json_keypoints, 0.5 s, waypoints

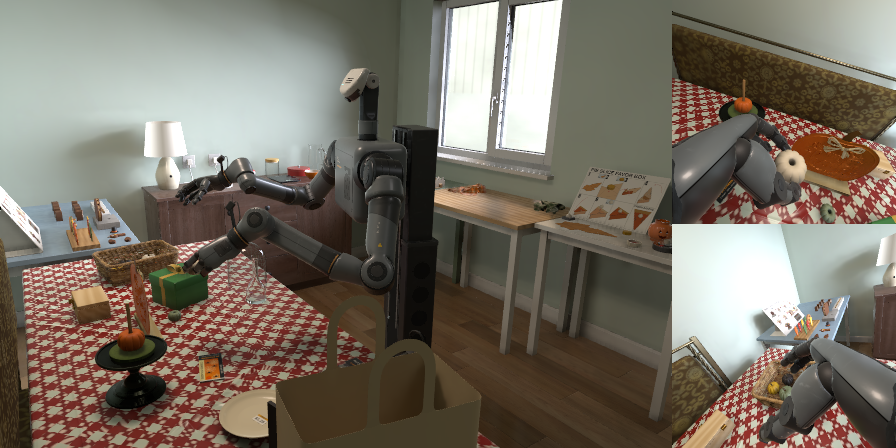R 634 -286 307, 69 43 -58, 53 -85 0, 84, tips 17 -4 124, 28 96 125, 6 97 124, -17 97 121. L 604 206 221, 47 -58 -67, -69 -71 13, 27, tips 16 -15 123, 26 -73 125, 6 -45 64, -13 -42 57. Base. Camera 552 1576 715, -24 -93 -27, -97 24 1
{"right": {"points": [550.9, -338.1, 377.4, 606.1, -242.3, 307.6, 661.0, -330.3, 307.3], "thumb": [16.6, -3.5, 123.6], "index": [28.1, 96.3, 125.0], "middle": [5.6, 97.0, 124.5], "ring": [-17.0, 96.7, 121.2]}, "left": {"points": [547.8, 274.8, 301.9, 587.2, 188.9, 224.2, 620.1, 222.5, 218.2], "thumb": [16.2, -15.1, 123.4], "index": [25.9, -73.0, 124.9], "middle": [5.6, -44.9, 63.8], "ring": [-13.5, -42.2, 56.9]}, "base": [0.0, 0.0, 0.000]}

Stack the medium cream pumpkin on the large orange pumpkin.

{"right": {"points": [551.0, -338.0, 377.3, 606.2, -242.3, 307.6, 661.0, -330.2, 307.2], "thumb": [16.8, -2.8, 123.6], "index": [28.0, 95.7, 124.9], "ring": [-16.8, 96.8, 121.2]}, "left": {"points": [597.2, 361.9, 342.8, 652.2, 288.7, 263.7, 671.0, 314.2, 259.6], "thumb": [18.2, -29.4, 121.6], "index": [24.9, -59.0, 121.9], "middle": [5.6, -45.0, 63.7], "ring": [-13.3, -41.5, 57.3]}}
